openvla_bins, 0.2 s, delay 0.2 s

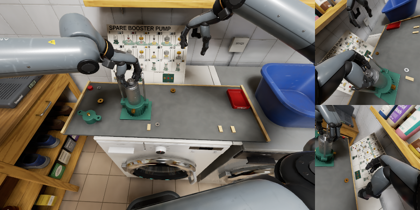R 139 -222 522, 1 62 78, -74 -53 43, 67, tips 16 5 124, 27 88 125, 6 89 125, -13 41 67. L -102 -93 508, 1 64 77, -65 59 -48, 31, tips 17 -23 123, 26 -71 125, 6 -71 125, -13 -40 66. Base. Head -12 52. Camera 546, 0 -62 -78

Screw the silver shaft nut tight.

128 128 128 128 128 128 181 128 128 128 128 128 128 128 128 128 128 128 128 128 127 128 127 85 74 83 128 128 128 128 128 128 128 128 128 128 128 128 128 128 128 128 128
